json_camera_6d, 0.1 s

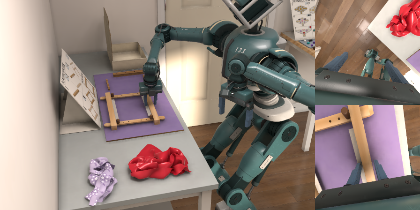R -36 -13 1919, -2 75 66, 98 -12 16, 37. L 281 44 1381, 3 87 49, -65 -36 67, 110. Base. Camera 971, -2 -87 -49
{"right": {"position": [-0.036, -0.013, 1.919], "rotation": [-0.202, -0.650, 0.732, 0.979, -0.121, 0.164], "gripper": 0.037}, "left": {"position": [0.281, 0.044, 1.381], "rotation": [-0.763, 0.339, -0.550, -0.645, -0.361, 0.673], "gripper": 0.110}, "base": [0.000, 0.000, 0.000]}

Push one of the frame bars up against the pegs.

{"right": {"position": [-0.036, -0.018, 1.917], "rotation": [-0.202, -0.651, 0.731, 0.979, -0.120, 0.164], "gripper": 0.037}, "left": {"position": [0.281, 0.044, 1.381], "rotation": [-0.763, 0.339, -0.550, -0.645, -0.361, 0.673], "gripper": 0.110}, "base": [0.000, 0.000, 0.000]}
